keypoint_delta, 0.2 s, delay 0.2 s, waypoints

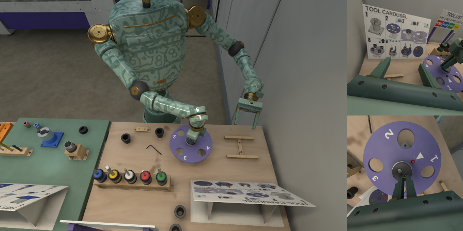R 83 820 450, 0 100 0, 47 0 89, 8. L 323 743 484, -30 40 -87, -95 -1 33, 75. Base. Camera 971, -2 81 59, 100 3 0

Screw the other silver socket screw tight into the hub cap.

R499501500498499509500499489 L500500500 B500500500
